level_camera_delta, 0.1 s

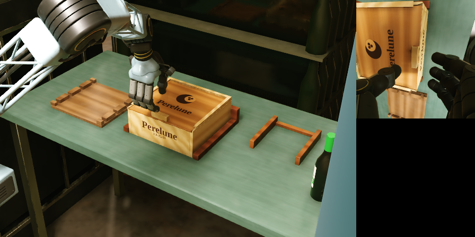R -78 848 1456, 16 96 22, -54 27 -79, 55, tips 0 -40 176, 30 38 178, 0 38 178, -30 38 178. Base. Camera 1943, 0 54 84, 100 0 0

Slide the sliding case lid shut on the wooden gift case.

done
